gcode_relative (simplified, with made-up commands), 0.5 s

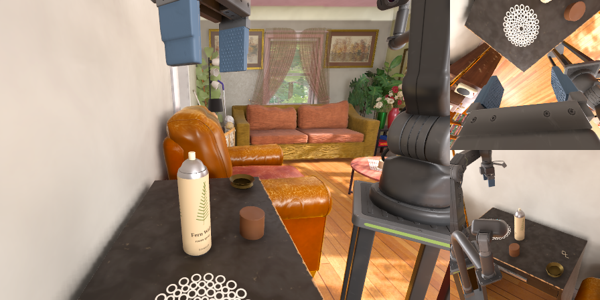R 267 288 421, 0 0 -100, 0 -100 0, 88. Camera 119 504 385, 50 -82 -27, -85 -52 -1

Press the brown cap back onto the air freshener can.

G91 G1 X15.5 Y-72.6 Z-84.8
